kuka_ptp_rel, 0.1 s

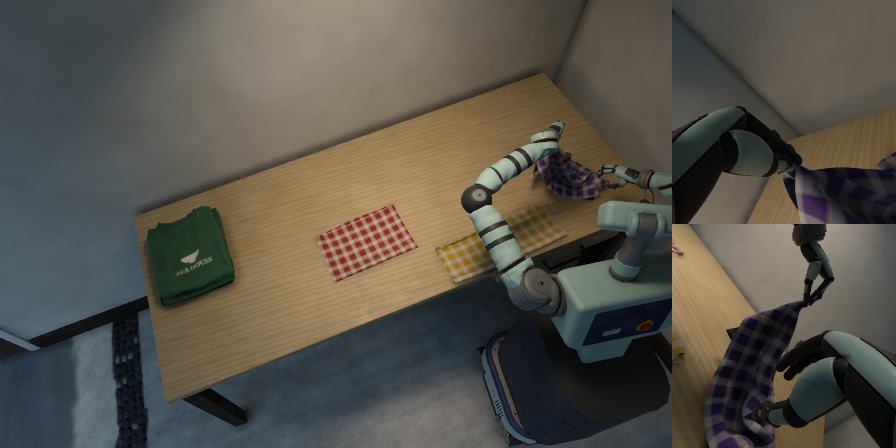R joints 86 106 -70 143 58 -31 66, 470 -200 973, 34 24 -91, 76 51 42, 38, tips 12 14 105, 18 65 105, 4 65 105. L joints 111 45 -72 88 84 -51 57, 630 -65 1055, 24 -30 -92, -72 58 -38, 0, tips 10 -40 104, 18 -39 104, 3 -42 107. Torso joints 152. Base. Camera -332 757 2394, 51 -1 -86, -18 -98 -9

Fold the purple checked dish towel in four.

R: PTP_REL {A1 0.92, A2 -0.50, A3 0.35, A4 -0.24, A5 1.64, A6 -0.95, A7 -0.39}
R: GRIP(38.0)
L: PTP_REL {A1 1.90, A2 0.65, A3 -1.62, A4 0.72, A5 -0.93, A6 -1.53, A7 5.14}
SET_torso({t1 -1.3})
